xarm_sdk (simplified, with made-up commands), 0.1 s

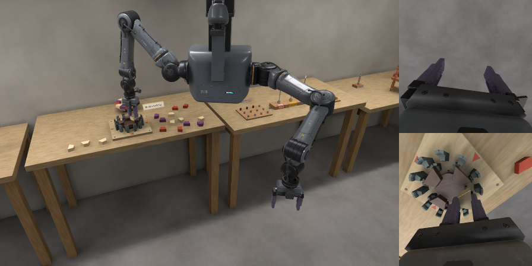R -45 -546 971, 0 0 -100, 14 99 1, 29. L 534 340 880, 0 0 -100, 0 100 0, 94. Base. Camera 1459 113 1782, -85 -13 -51, -14 99 -2
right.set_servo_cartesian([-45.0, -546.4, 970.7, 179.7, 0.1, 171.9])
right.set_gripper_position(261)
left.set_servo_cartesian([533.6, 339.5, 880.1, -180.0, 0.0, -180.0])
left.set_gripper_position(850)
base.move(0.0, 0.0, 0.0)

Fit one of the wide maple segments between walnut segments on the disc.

right.set_servo_cartesian([-48.9, -539.9, 965.0, 179.7, 0.1, 166.0])
right.set_gripper_position(171)
left.set_servo_cartesian([533.6, 339.2, 880.3, -180.0, 0.0, -180.0])
